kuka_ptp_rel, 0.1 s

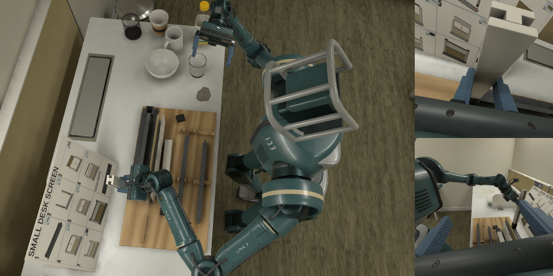R joints 15 43 30 120 -45 89 -47, 318 -249 425, 8 99 -7, 97 -6 23, 110. L joints 67 43 -67 107 42 -74 -115, 583 159 223, 68 -10 -72, 1 -99 15, 30. Torso joints 380. Base. Camera 317 510 1443, -1 -41 -91, -100 -8 4

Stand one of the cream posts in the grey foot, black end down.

R: PTP_REL {A1 0.05, A2 0.02, A3 -0.11, A4 0.01, A5 -0.05, A6 -0.06, A7 0.01}
L: PTP_REL {A1 -0.27, A2 -0.45, A3 -1.12, A4 1.75, A5 -3.41, A6 -1.28, A7 1.37}
L: GRIP(0.3)
